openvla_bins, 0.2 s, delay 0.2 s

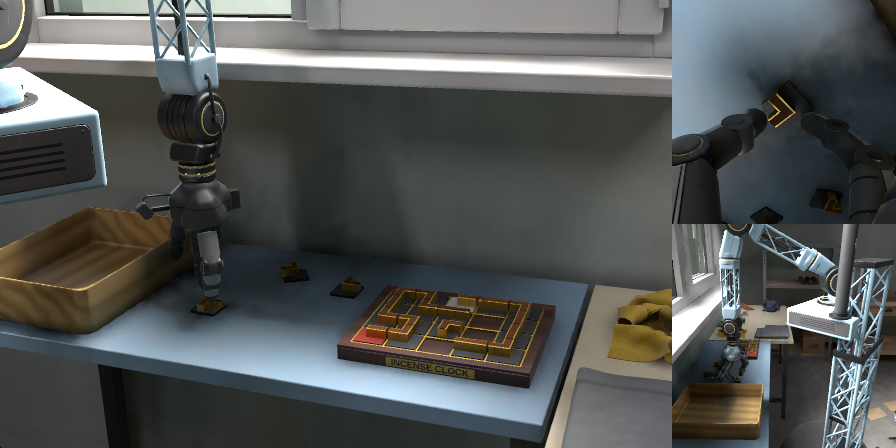R -214 95 1487, 4 95 31, -33 -28 90, 33, tips 0 -29 176, 30 125 157, 0 27 178, -30 122 159. Camera 624, -3 -94 -33

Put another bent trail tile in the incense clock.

128 136 130 128 128 128 55 128 128 128 128 128 128 128 128 128 128 128 128
